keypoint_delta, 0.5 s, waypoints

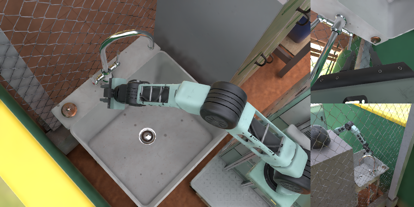R -128 1244 451, -57 77 29, -5 32 -95, 40. Camera 2271, 5 95 31, 100 -6 0

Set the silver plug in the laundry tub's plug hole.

R375622476499505494461467496
